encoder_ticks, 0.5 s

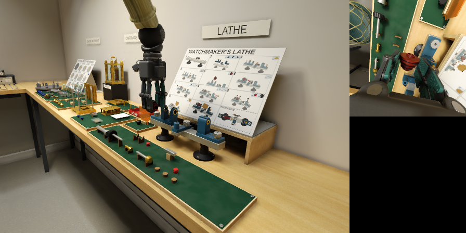R joints 137 -12 13 91 -4 -46 115, 785 -3 142, 0 -5 -100, 100 -7 0, 46. Torso joints 687. Base. Camera 312 -523 305, 72 63 -29, 67 -74 3
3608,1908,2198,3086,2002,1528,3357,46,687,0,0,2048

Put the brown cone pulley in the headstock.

3573,1904,2161,2978,1989,1441,3338,37,688,0,0,2048
